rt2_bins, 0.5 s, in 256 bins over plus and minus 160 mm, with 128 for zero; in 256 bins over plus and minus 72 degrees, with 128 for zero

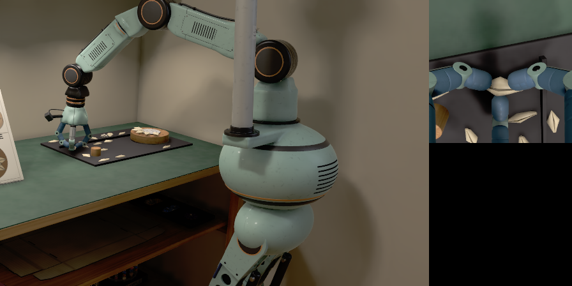R 598 225 14, 5 2 -100, 76 -65 3, 20, tips 0 -18 132, 15 8 132, -16 9 132. Base. Camera -804 1252 518, 60 -76 -25, -77 -63 9

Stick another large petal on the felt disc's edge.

0 112 66 152 127 129 140 227 128 128 128 128 128 128 128 128 128 128 128 128
